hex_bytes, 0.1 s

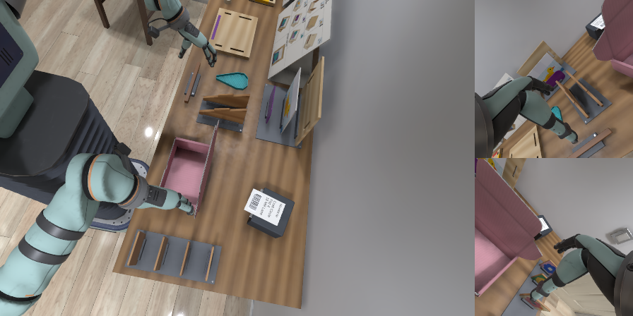R -77 594 123, -1 100 0, 99 1 -17, 81, tips 13 -10 103, 18 89 104, 3 90 105. L -41 608 579, -1 100 0, -99 -1 17, 81, tips 13 10 103, 18 -89 104, 3 -90 105. Base. Camera 840, 13 91 38, 99 -14 0

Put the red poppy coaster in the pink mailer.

7F77F87FE8008008000008008008008008008008008008008088077FA80080080000080080080080080080080080080084B85C7EC
